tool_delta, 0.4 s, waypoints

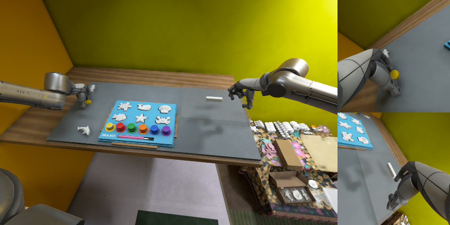R 309 464 519, -1 100 2, -56 -2 83, 27, tips 15 20 122, 17 81 123, 7 47 80, -11 43 71. L -433 558 626, 0 100 2, 7 2 -100, 17, tips 16 -26 121, 18 -71 123, 6 -47 79, -11 -43 70. Base. Head 15 46. Camera 573, 0 71 70, 100 0 0

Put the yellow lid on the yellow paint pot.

R500501500500500500501t500500500m500500499r500500500 L505505487500500502484t500494499i501505498m500500494r500500496
